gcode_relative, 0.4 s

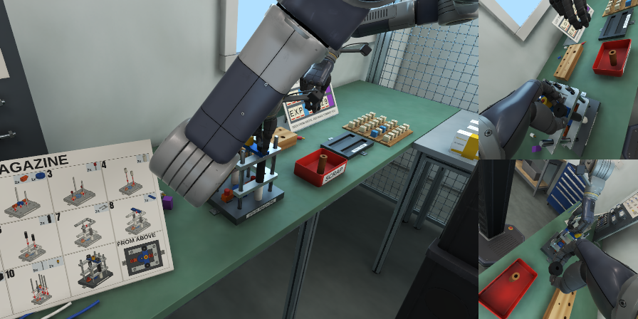R 410 -250 246, 0 1 -100, -21 98 0, 23, tips 15 28 124, 24 67 125, 6 65 125, -10 43 56, -22 42 50. L 381 -3 201, 0 -1 -100, -81 59 -1, 28, tips 15 -25 125, 24 -67 126, 6 -68 125, -10 -40 65, -21 -39 59. Base. Camera -126 557 608, 62 -58 -52, -66 -75 5

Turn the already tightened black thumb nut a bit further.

T1 G91 G1 X-2.5 Y0.9 Z6.5 A-0.1 B0.4 C1.7 S7.3
T1 M100 (thumb) 0.4 6.8 -2.7
T1 M100 (index) -0.4 -3.7 -1.5
T1 M100 (middle) 0.0 -3.2 -1.5
T2 G91 G1 X-0.4 Y0.3 Z-1.5 A0.0 B0.1 C-26.6 S8.1
T2 M100 (thumb) 1.5 -22.6 -8.3
T2 M100 (index) -1.2 12.7 -4.3
T2 M100 (middle) -1.1 10.3 -4.4
T2 M100 (ring) 0.0 0.0 -4.0
T2 M100 (little) 0.4 0.0 -3.0
